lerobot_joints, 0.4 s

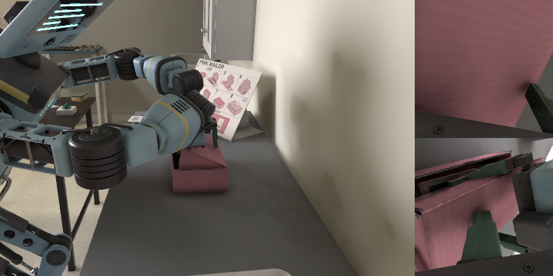R joints 125 37 -86 88 120 -56 43, 594 -53 141, 5 74 -68, -2 68 74, 0. L joints 136 6 -100 69 97 -82 -29, 615 3 96, 14 0 -99, 99 -1 14, 110. Torso joints 283. Base. Camera 452 -1083 538, 17 92 -35, 99 -17 2
{"right_j1.pos": 124.7, "right_j2.pos": 36.8, "right_j3.pos": -85.7, "right_j4.pos": 88.3, "right_j5.pos": 120.0, "right_j6.pos": -56.1, "right_j7.pos": 43.2, "right_grip.pos": 0, "left_j1.pos": 135.9, "left_j2.pos": 6.1, "left_j3.pos": -100.0, "left_j4.pos": 68.8, "left_j5.pos": 96.5, "left_j6.pos": -82.2, "left_j7.pos": -28.8, "left_grip.pos": 100, "t1.pos": 282.6, "forward.pos": 0.0, "left.pos": 0.0, "turn_left.pos": 0.0}

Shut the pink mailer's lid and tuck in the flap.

{"right_j1.pos": 123.2, "right_j2.pos": 37.3, "right_j3.pos": -86.3, "right_j4.pos": 89.9, "right_j5.pos": 118.8, "right_j6.pos": -55.0, "right_j7.pos": 43.3, "right_grip.pos": 0, "left_j1.pos": 135.7, "left_j2.pos": 6.2, "left_j3.pos": -99.3, "left_j4.pos": 68.7, "left_j5.pos": 97.9, "left_j6.pos": -83.6, "left_j7.pos": -28.8, "left_grip.pos": 100, "t1.pos": 282.5, "forward.pos": -0.1, "left.pos": -0.1, "turn_left.pos": 0.0}
